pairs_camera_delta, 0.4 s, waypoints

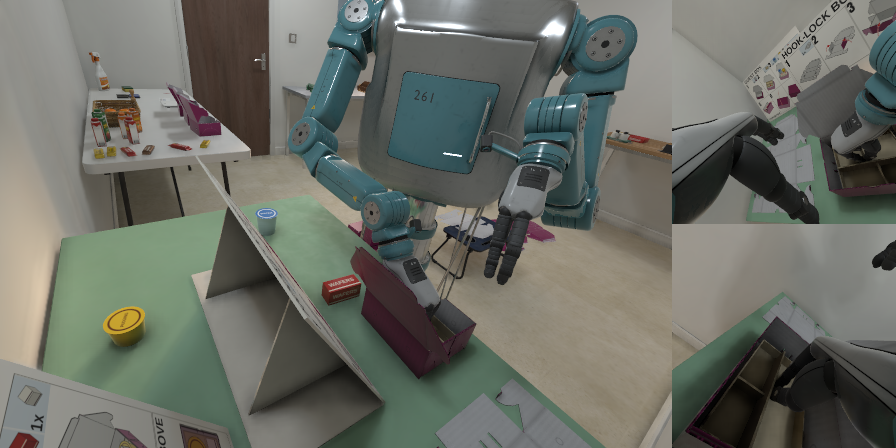R 144 189 576, -4 88 47, 47 44 -77, 0, tips 15 38 124, 17 52 125, 7 44 67. L 247 47 468, -9 90 42, 50 -32 80, 96, tips 15 12 123, 21 -106 124, 4 -106 125. Base. Camera 465, 10 -85 -51

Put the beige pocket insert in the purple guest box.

R: position x=+1 y=-1 z=-1 rotation rx=+0.1 ry=+0.0 rz=+0.1 thumb thumb_x=+2 thumb_y=+7 thumb_z=-2 index index_x=+1 index_y=-6 index_z=-2 middle middle_x=+0 middle_y=+0 middle_z=+1 | L: position x=+0 y=+0 z=+0
